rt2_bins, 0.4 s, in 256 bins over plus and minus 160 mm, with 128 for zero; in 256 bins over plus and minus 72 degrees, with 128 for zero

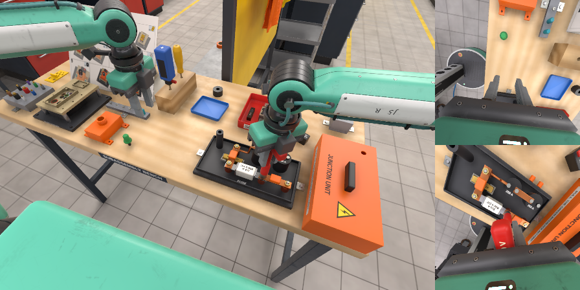R 456 6 121, 0 -1 -100, 62 -78 0, 21. L 482 355 170, 0 0 -100, 100 -7 0, 34. Base. Camera 128 27 542, 60 21 -77, 32 -95 0

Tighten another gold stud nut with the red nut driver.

0 128 130 128 127 128 38 255 128 128 128 128 128 128 176 128 128 128
